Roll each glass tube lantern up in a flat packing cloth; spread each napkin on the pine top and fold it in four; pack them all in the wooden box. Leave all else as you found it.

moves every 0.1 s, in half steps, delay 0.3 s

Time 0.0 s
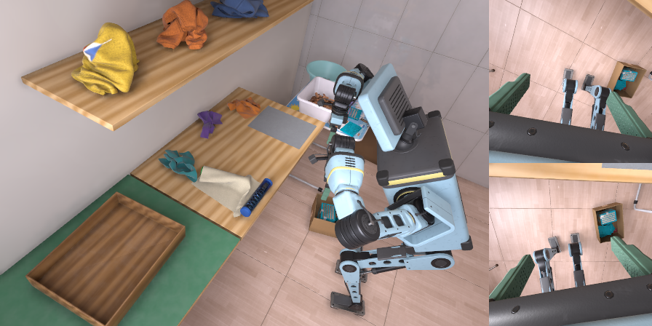C544 R619732546500600500527501596110e656692612 L601734467500600501527499596110e600693391

hold
B503502498
B510506494
B520511488
B531517483
B540522478
B547526474
B553529469
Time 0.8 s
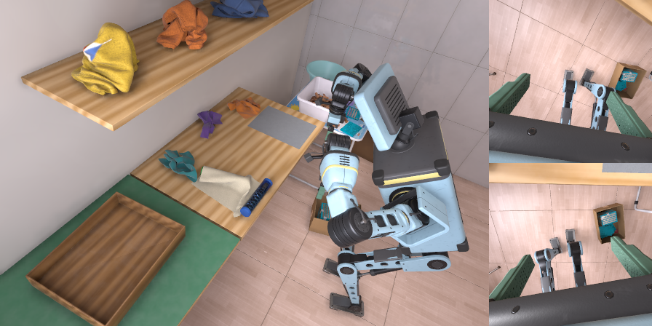C544 R615732546499600500530501595110e654691612 L595734468499600501529500596110e594693392

B556530467
B558531467
B557531468
B555530468
B551527470
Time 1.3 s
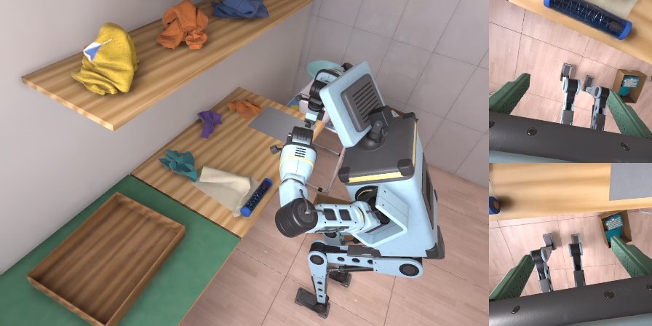C544 R591732550500600500540500592110e639691611 L563734474500600501539499592110e556693398

B546525474
B538521478
B529516483
B519511488
B509505494
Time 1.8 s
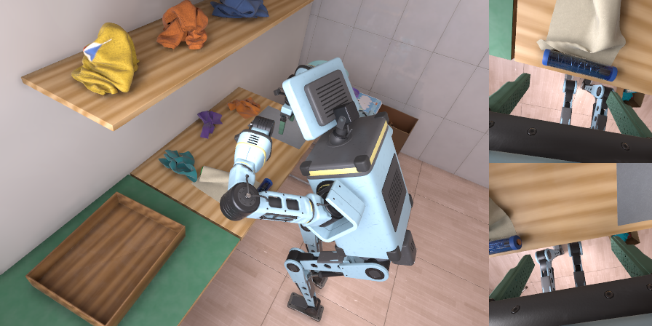C544 R568732556500600500550500587110e621692611 L532734484500600501549499587110e516693409

hold
hold
hold
hold
hold
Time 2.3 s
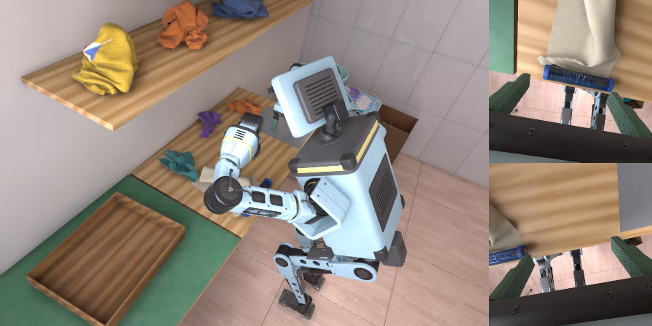C544 R563732558500600500552501585110e616692612 L524734487500600501552499586110e503693414

hold
hold
R499502495500504500500 L497500493500504500500
R496504488500508500500 L492502486500510500500
R493506477500516500500 L487504476500516500500
R491506469500522500500 L483506466500522500500
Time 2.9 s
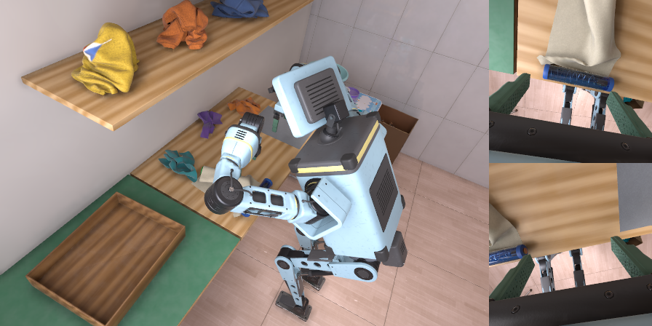C544 R563732558500600500553501585110e616692612 L524734487500600501552499585110e503693414

R489508461500528500500 L477506456500528500500
R486512457500532500500 L474506450498532499500
R486512454500534500500 L474508447498534499500
R486512454500534500500e468480472 L474508450500536500500
R487514452500534500500e466480468 L476506451500536500500
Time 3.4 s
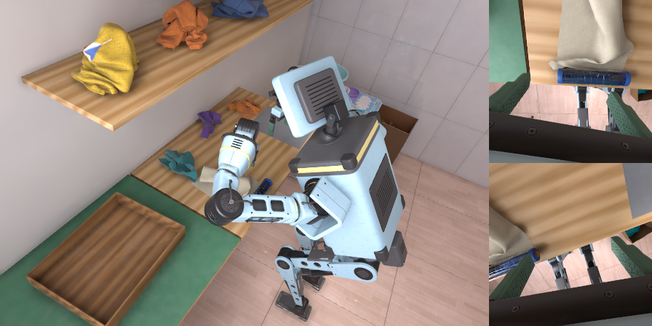C544 R560734550500600500568501573110e611690609 L520735479500600501568500573110e504698406

R485516451500534500495e465486469 L479506457497534501494
R484520449500534500500e462486466 L483508466497534501500
R484526449500534500494 L486508473500534500491
R484528446500534500500 L488506477500534500500
R483530443497534501495 L491506480500534500494
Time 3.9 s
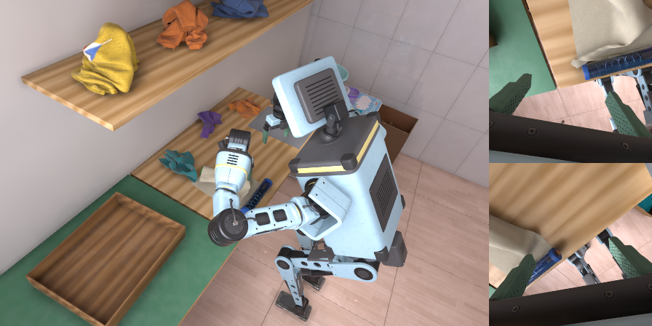C544 R556738537500600500588500548105e602685601 L513737466500600500588500548104e507704393

R483532443499534502500 L492508486500534500500
R485532444500534500494 L492508486500534500494
R485530444500534500500e464492451 L493508484500534500500
R483530443499534502495e465492449 L493506484500534500494e513502482
R483530443499534502500e465498449 L493506484500534500500
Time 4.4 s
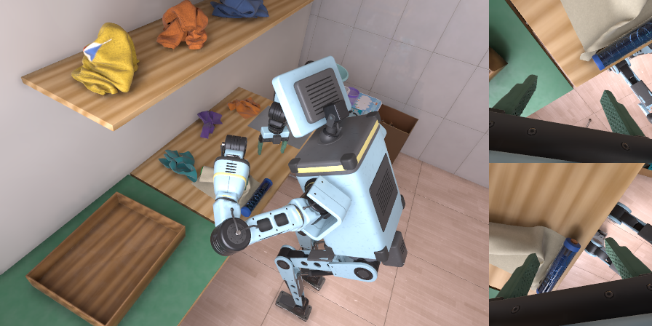C544 R552746522500600500599500517088e590684590 L510739461500600500599500517086e510708387

R483532443500534500494e466500447 L493506484500534500493
R484532446500534500500 L493508484498534499500
R483530443500534500495 L493508484500534500494
R485530444500534500500 L493508484500534500500
R485532444499534502496 L493506484500534500495
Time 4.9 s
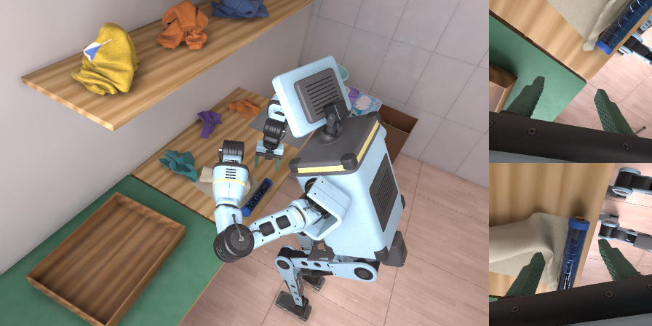C544 R547755507500600501599500485077e580683576 L508741456500600500599500484072e512709383

R485528451499530502500 L494506487500530500500
R487522460500524500500e479520464 L495506490500524500500
R493512477500514500500e481534489 L497504493500514500500
Re486544512
Re488548521
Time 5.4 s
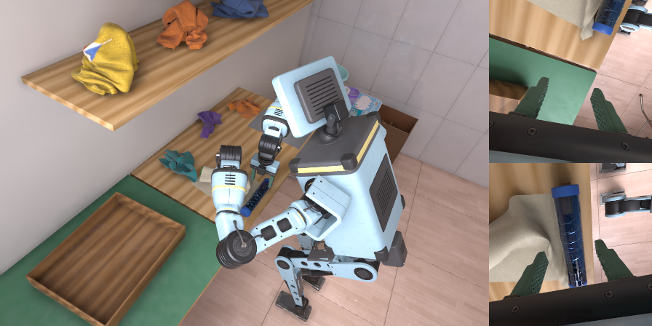C544 R542763493500600501590500456068e573685561 L507743453500600500590500455061e515712380

R500500500499500502500e488548516 L499498502500500500500
R499500497499502502497e488548509
R497504493500504500500e489542503 L499502497500504500500
R495506490500506500500e491528495 L499502497500508500500
L499502497
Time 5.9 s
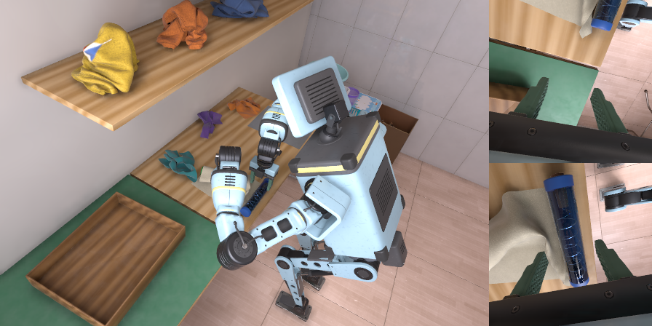C544 R542764491500600500588500452068e568696562 L506743452500600500588500452061e515712379

R500502496500502500500
hold
hold
hold
hold
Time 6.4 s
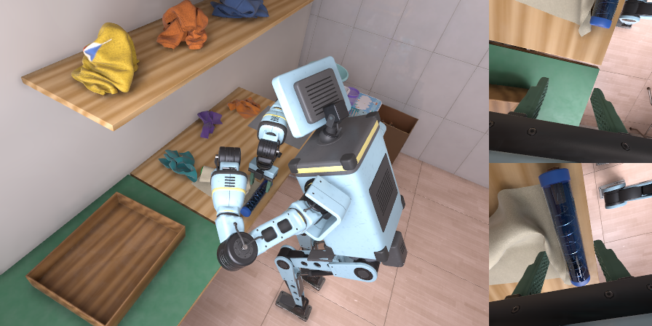C544 R541764489500600500586500449065e567703562 L506743452500600500586500449061e515713379

R500506500
R499514502
R499524502
R497532501
R497538501
R497542501
R497542501
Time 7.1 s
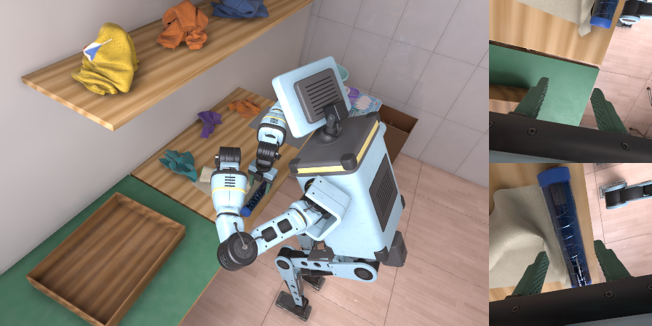C544 R541769489500600500586500449065e566705562 L506743452500600500586500449061e515713379

R499538502
R500530500
R500526500
R500518500
R500512500
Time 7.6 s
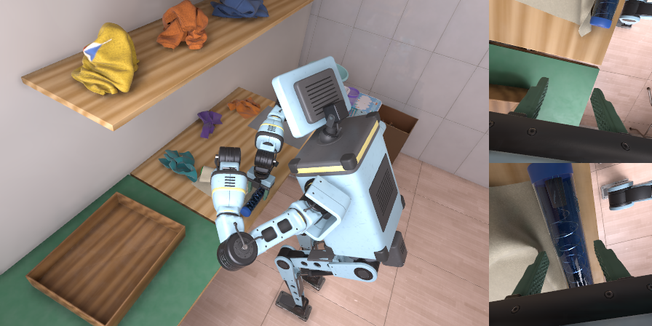C544 R540779489500600500586500449065e565710561 L506743452500600500586500449061e515713379

hold
R500502500
hold
hold
R500500500500500500494
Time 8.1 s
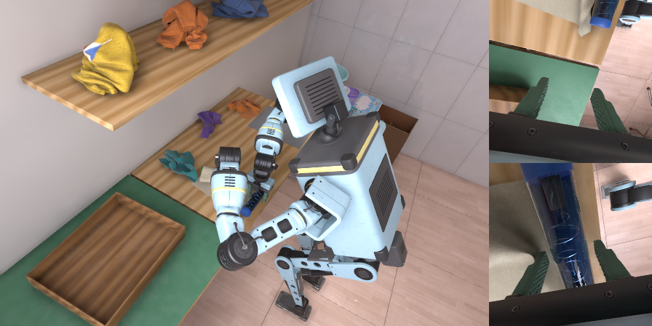C544 R540783489500600500586500449065e565712561 L506743452500600500586500449061e515713379

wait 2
R500500500500500500494
hold
R500500500500500500494
hold
R500500500500500500494
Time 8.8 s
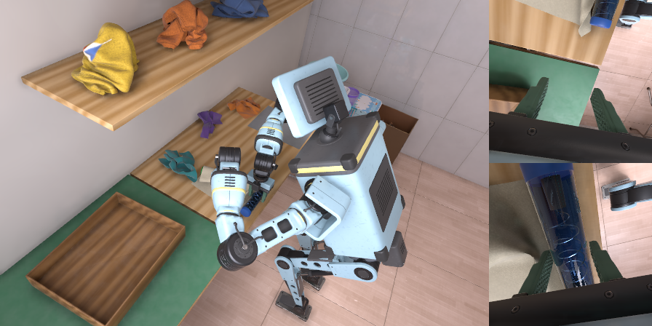C544 R540783489500600500586500449053e565712561 L506743452500600500586500449061e515713379

hold
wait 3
R500494500
R500488500
R502478501
R501470503
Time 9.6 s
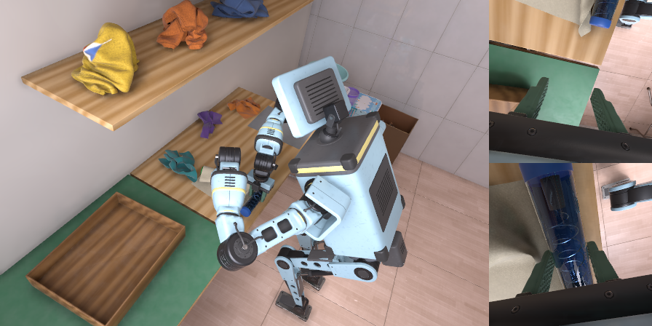C544 R540783489500600500586500449048e565712561 L506743452500600500586500449061e515713379

R501460505
R504456509
R510460522
R514464539
R522466557
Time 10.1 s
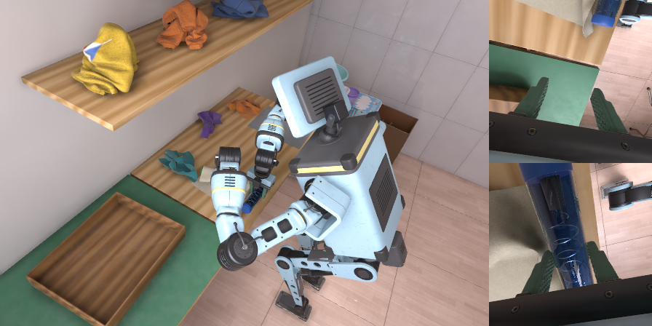C544 R541776490500600500586500449048e565709562 L506743452500600500586500449061e515713379

R527466568
R529470576e539478570
R531472577e545476569
R532474580
R530478581
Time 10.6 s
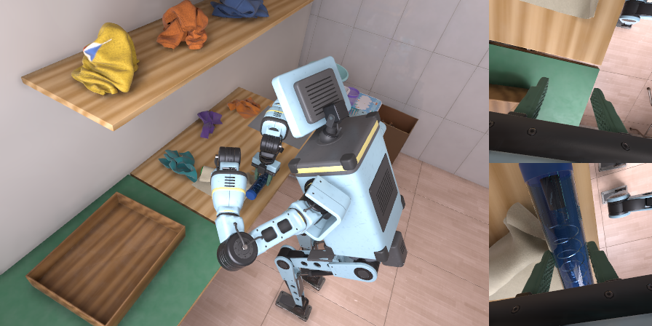C544 R546766502499600500586500449048e571704575 L506743452500600500586500449061e515713379

R528486585
R528494589
R527498591
R529502592e575506561
R529504592e580506557
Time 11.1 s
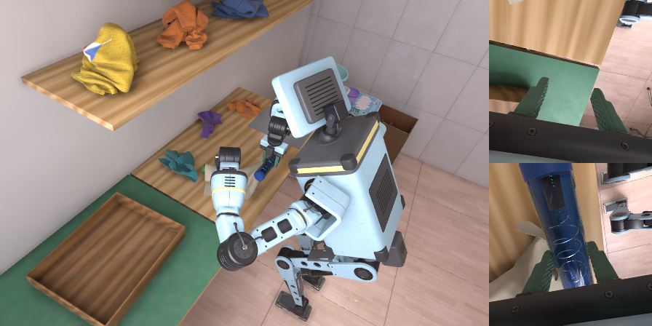C544 R555760526499600499586500449048e589701598 L506743452500600500586500449061e515713379

R528502594
R528502594
R528504594
R528504594
R529502592e590512529
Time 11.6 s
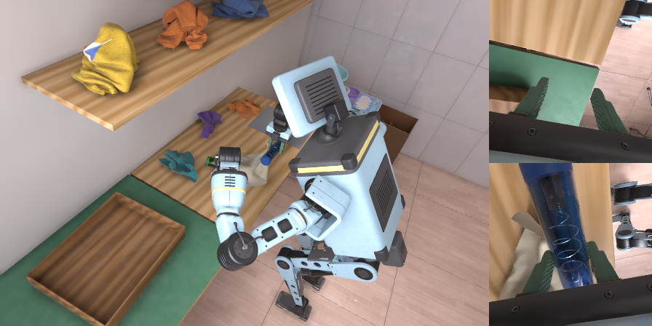C544 R562761549500600499586500449048e607703611 L506743452500600500586500449061e515712379

R528502594e585512521
R526502593e582512514
R528504594
R529502592
R529502592
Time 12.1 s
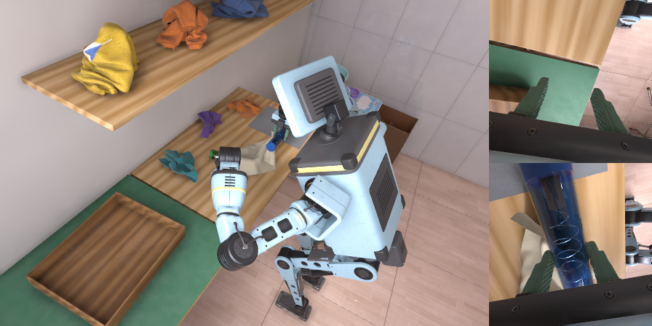C544 R570762574500600499586500449048e632708621 L506743452500600500586500449061e516712378

R527504591
R526506588
R525510583
R525518575
R523522567e530506497
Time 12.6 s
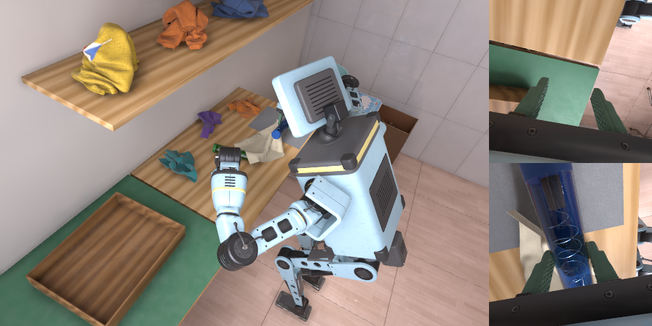C544 R578763600500600499586500449048e652713622 L506743452500600500586500449061e515712379

R521524555e528502496
R517520545
R514516532
R507510520
R502504508
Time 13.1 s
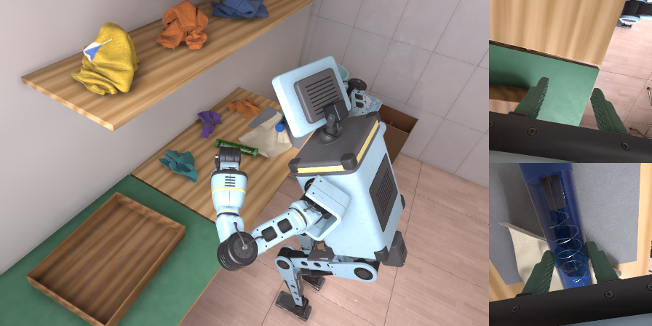C544 R584768619500600499586500449048e662716621 L506743452500600500586500449061e515712379

R501500503
hold
hold
hold
hold
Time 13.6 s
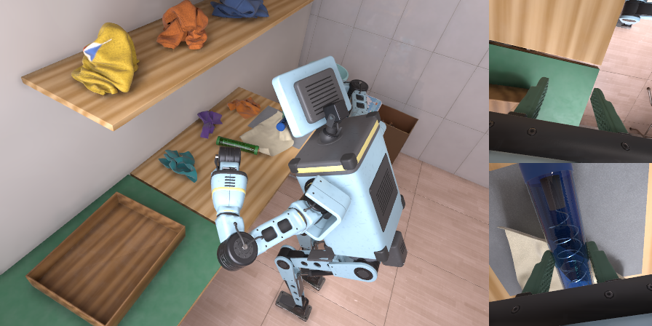C544 R586771624500600500586500449048e663717620 L506743452500600500586500449061e515712379

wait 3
L503500507501496498500
L509498517499492497500
L516498531500486496500
L522498541501480494500
L528498554502474492500
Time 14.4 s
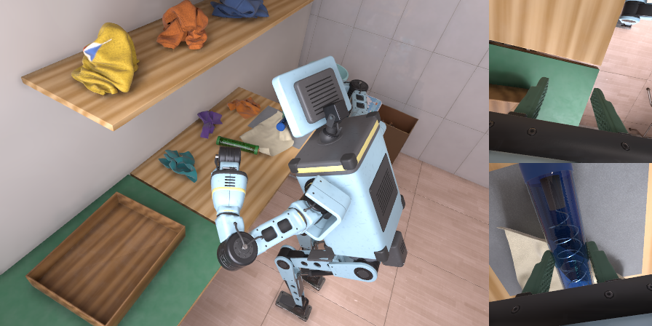C544 R586771624500600500586500449048e663717620 L506743452500600500587500450061e515712379

L533496562502470492500e472482546
L534496565503470490500e475478550
L532496563503470490500
L533496566503468490500
L533498566503468490500
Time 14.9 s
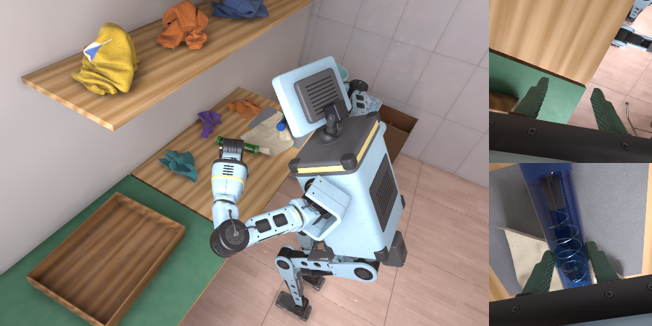C544 R586771624500600500586500449048e663717620 L513743464506600502595495468061e509709389

L533496566503468490500
L534496565503468490500
L534496565503468490500e488482551
L533496566503470490500
L533496566503470490500
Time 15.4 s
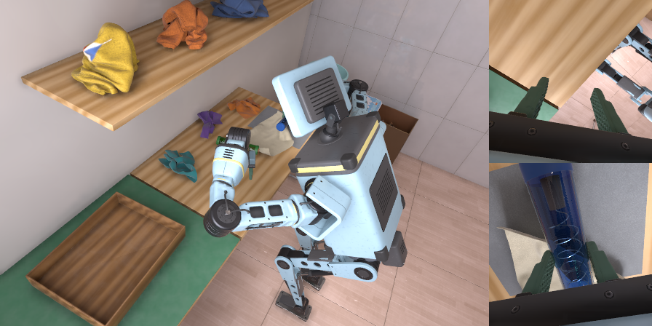C544 R586771624500600500586500449048e663717620 L523741484514599508599486500061e502705407

L533496566503468490500
L531496565503468490500
L533496566503468490500e497486552
L533496566503470490500e500482554
L533494566504470493500
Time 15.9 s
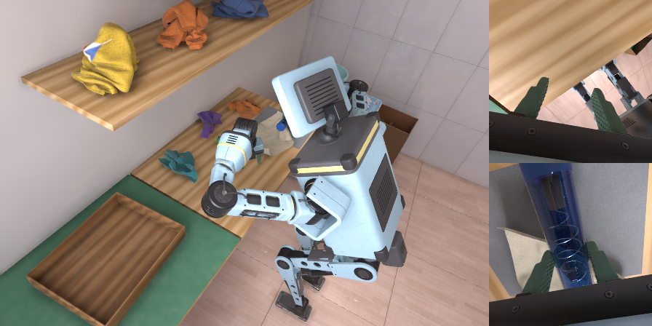C544 R586771624500600500586500449048e663717620 L531740500519597514594477525061e500702419

L531496565502468492500
L531496565503468490500
L531496565503468490500
L531496565503468490500e511482551
L533496566505470491500
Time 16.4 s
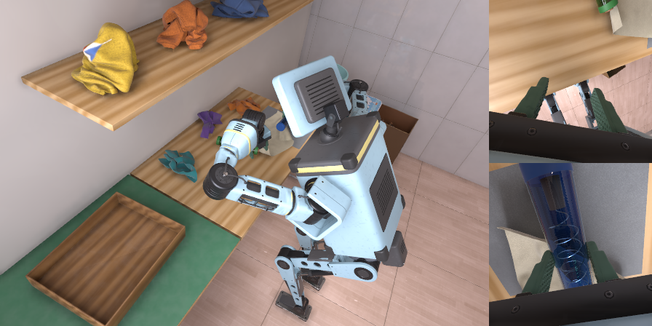C544 R586771624500600500586500449048e663717620 L540739518522595522580469551061e500698434

L531494565505470491500
L526494558503472490500
L522496548502476492500
L517498534502484497500
L512498523502490497500
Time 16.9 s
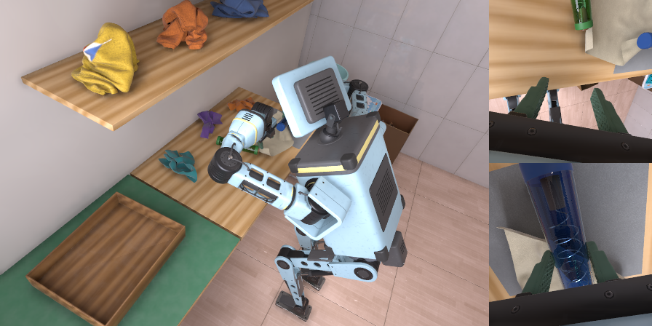C544 R586771624500600500586500449048e663717620 L549738537522592533557461572061e503694451

L505500510501494498500
L501500503
hold
hold
R500500500 L501504503
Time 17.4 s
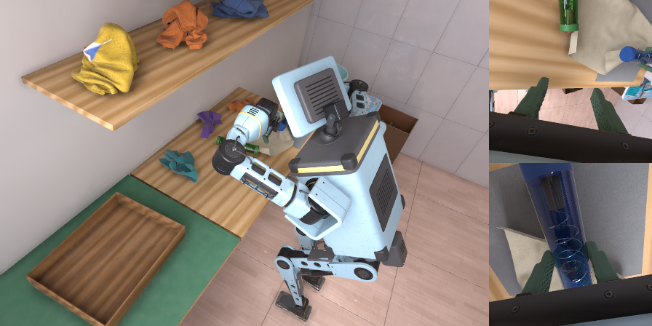C544 R586771624500600500586500449048e663717620 L553738544522591536547458578061e505693456

R500502500 L500510507499500502497e505494508
R500506500 L502520513496500502500
R500508500 L503526518495500504500
R500510500 L505532522493500503500
R501512498 L503536525493500503500
R501512498 L505538526492500505500
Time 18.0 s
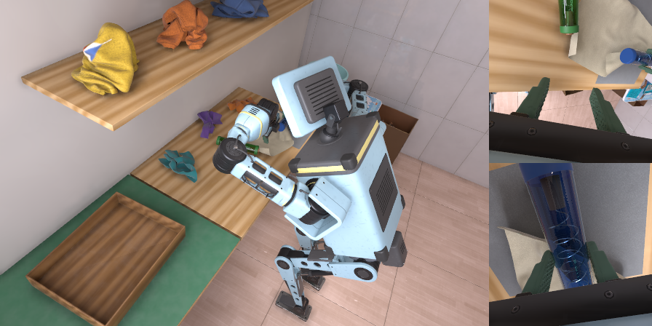C544 R586772624500600500586500449048e663717620 L553741546520592534547460579058e506693459

R500512500 L505538526492500505496
R500512500 L505538526492500505500
R500512500 L505538526492500505500
R500512500 L505538526492500505500e520508537
R500512500 L505538526495500504497
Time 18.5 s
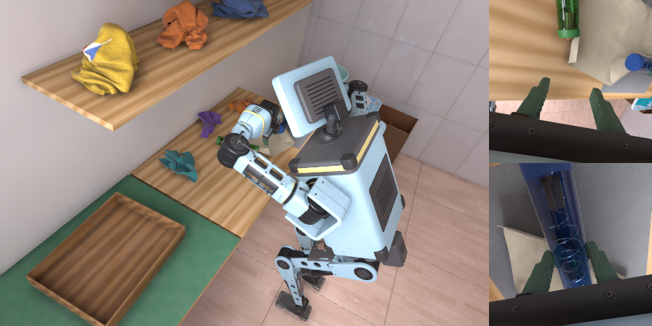C544 R586775624500600500586500449048e663718620 L554749552517594529548467581054e509696468

R500510500 L505538526495500504500
R500510500 L503538525492500505500
R500510500 L503534523492500505500
R500510500 L504528521495500504500
R500506500 L502520515
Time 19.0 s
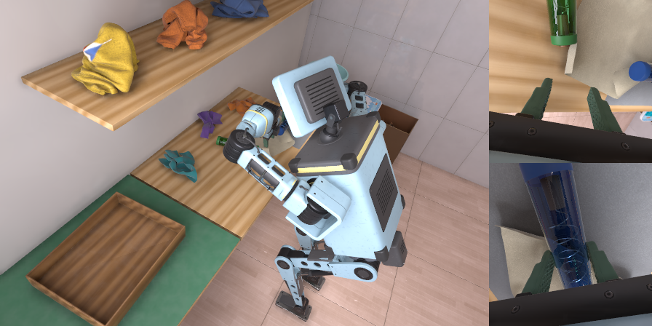C544 R586778624500600500586500449048e663719620 L556760560514596523550474583051e514699478

R500502500 L502512508497500501500
R500500500 L501506503
hold
hold
hold
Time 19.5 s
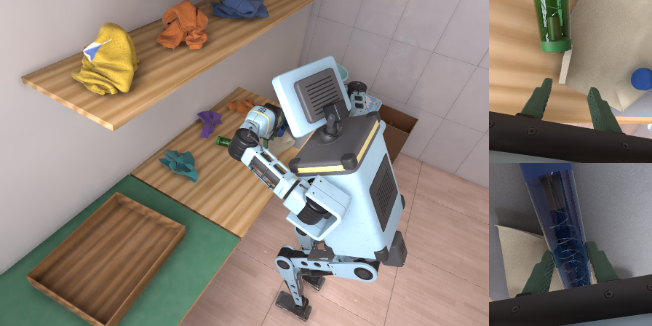C544 R586781624500600500586500449048e663719620 L556767564511598518550479584051e519703485

hold
hold
R500500500500500500510
hold
R500500500500500500516
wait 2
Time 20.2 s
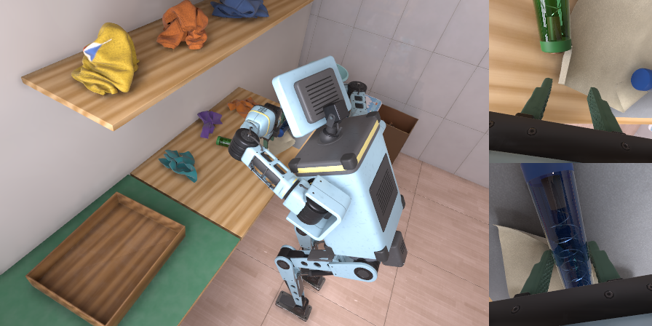C544 R586781624500600500586500449057e663719620 L556767564511598518550479584051e519703485

hold
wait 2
R500494500 L500504500500500500497
R501488498 L501510498500500500494
R501480498 L504516498
R503478502 L504518498
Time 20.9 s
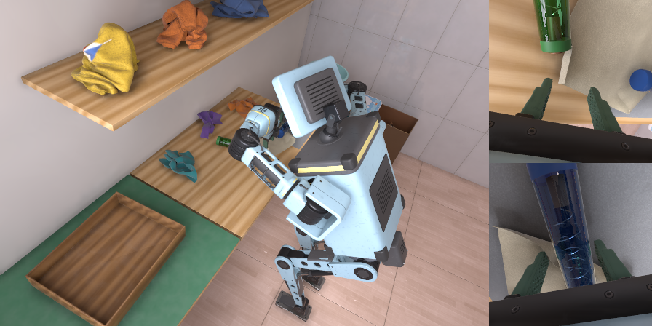C544 R586781624500600500586500449066e663719620 L556767564511598518550479584051e519703485

R508482510 L504520498
R512490519 L502522497e501502503
R513496524 L502522497
R515500525 L503518499
R512506519 L503518499
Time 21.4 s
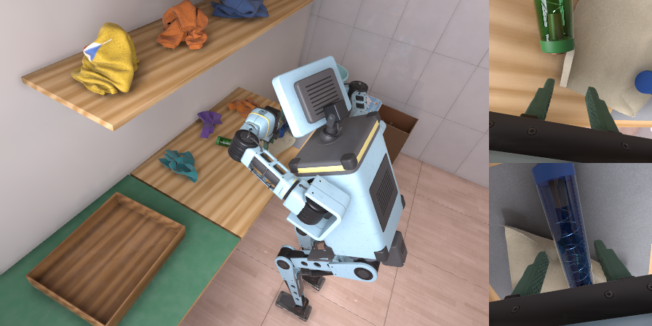C544 R587776625500600500586500449066e664718620 L557771564511598518550479584045e518705485

R509512512 L501516498
R504520505 L499514497
R502522501 L499512497
R500520500 L501510498
R500514500 L500506500
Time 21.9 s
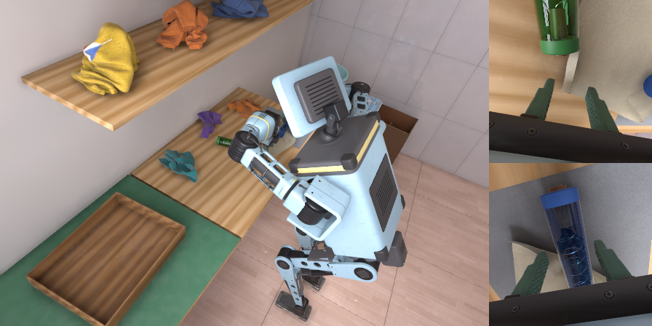C544 R590777630500600500586500449066e667719619 L557776563511598518550479584045e518707486

L500504500
hold
hold
hold
R500500500500500500494 L500500500500500500460
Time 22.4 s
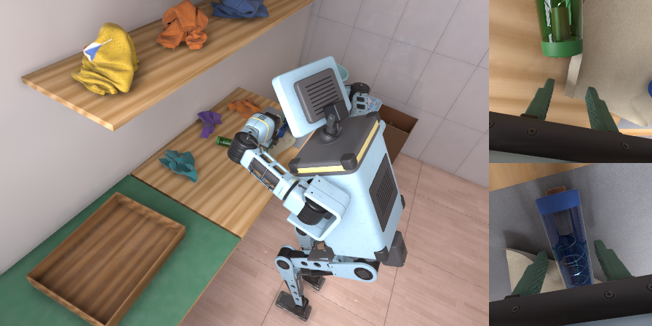C544 R591781630500600500586500449066e667720620 L557778563511598518550479584045e518708486

L500500500500500500460
R500500500500500500494 L500500500500500500460
hold
R500500500500500500494
hold
R500500500500500500494
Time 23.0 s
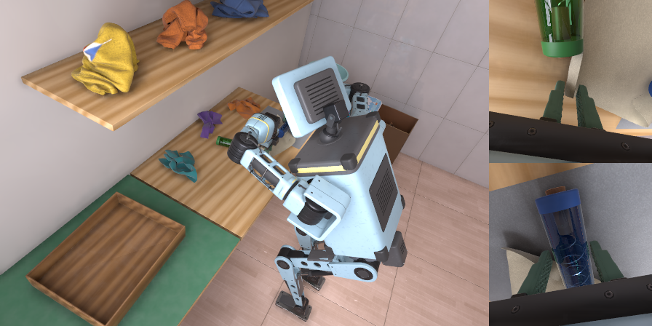C544 R591781630500600500586500449055e667720620 L557779563511598518550479584011e518708486

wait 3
R500500500500500500494
hold
hold
R500496500
R500490500
R500482500
R500476500
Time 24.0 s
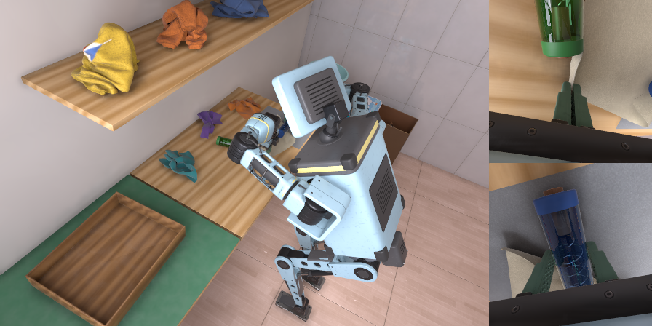C544 R591781630500600500586500449047e667720620 L557779563511598518550479584002e518708486

R500468500
R500464500
R500466500
R500472500
R497480501
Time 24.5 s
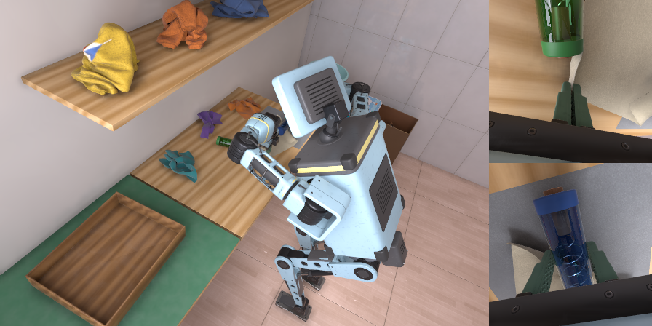C544 R591775630500600500586500449047e667719619 L557779563511598518550479584002e518708486

R497486501
R500494500
hold
hold
hold
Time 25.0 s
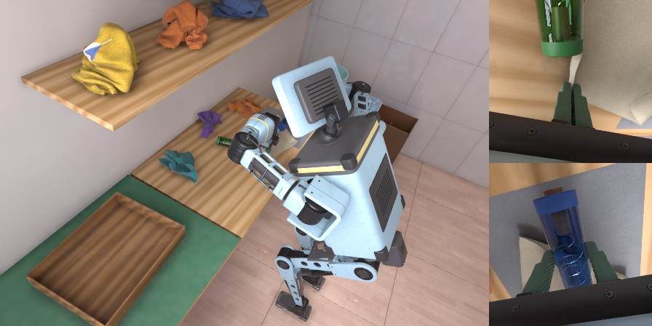C544 R591770630500600500586500449047e667718619 L557779563511598518550479584002e518708486

L500492500
R500498500 L500482500
L499470497
L499458497
L499448497
L499440497502502501500e500466488
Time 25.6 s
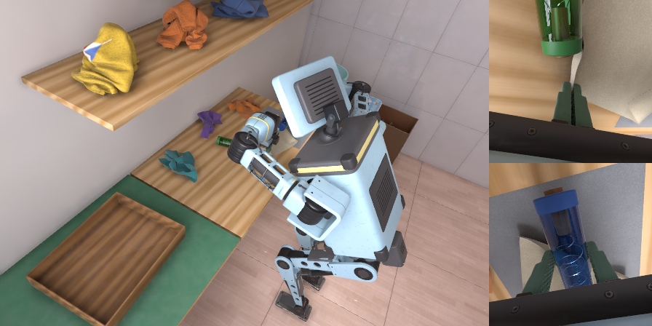C544 R591770630500600500586500449047e667718619 L557777563511598518550479584002e518707485

L497440498504506500500e498466485
L496440500509512501500e496470484
L497442501513518501500
L497442501518522501500
L497442501520524502500
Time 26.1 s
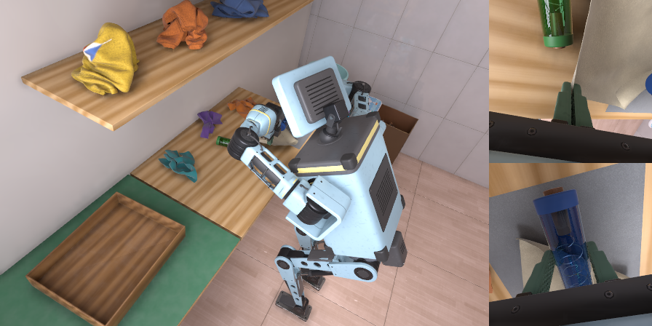C544 R591770630500600500586500449047e667718619 L557763562511598519552478583002e518700483

L496444502521526503500
L498444503522526502500
L496444502522526502500
L497442501522528502500e488490474
L499442502522528502500e486496473
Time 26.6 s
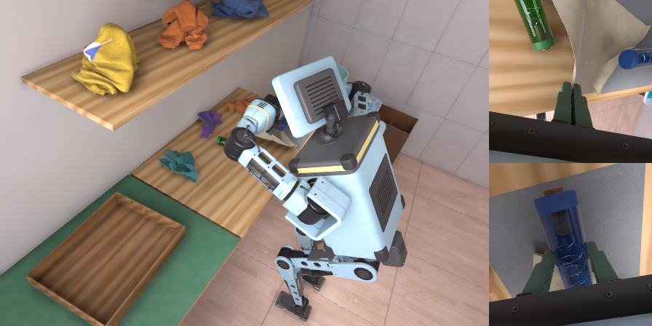C544 R591770630500600500586500449047e667718619 L556747563514594532568467566002e514696476

L499442502521526501500e487502478
L497444501520526502500e487504478
L497444501521526503500e489502479
L497442501524526503500
L498444499523526504500
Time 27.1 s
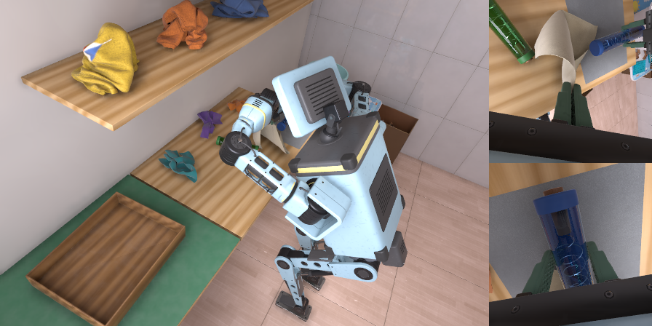C544 R591769630500600500586500449047e667718619 L556731563523586546582457539002e510695469

L495446497522524506500
L496448495524522507500
L495448492527518509500
L493450491528518512500
L493450491528518512500e492500479
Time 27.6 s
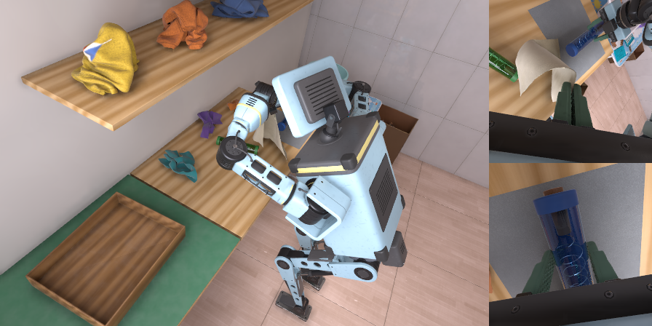C544 R591770630500600500586500449047e667718619 L555716563532576557589456509002e507696464

L493450491526518511500e490500473
L495448490526518511500
L493450489526518511500
L493450491528518512500
L493448491528516512500
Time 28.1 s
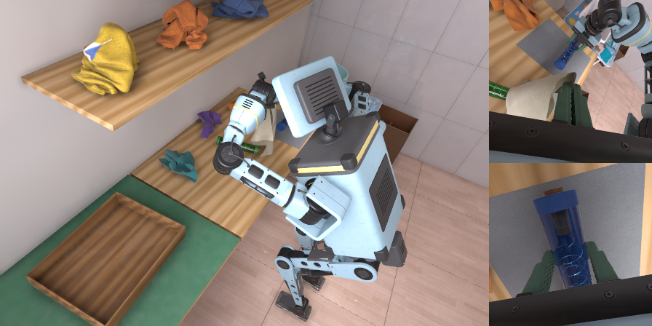C544 R591769630500600500586500449047e667718619 L553700560536562569593468480002e504697456

L495450490526516511500
L496450488526518511500
L492452486526518511500
L488460481523514509500
L485468475519510507500
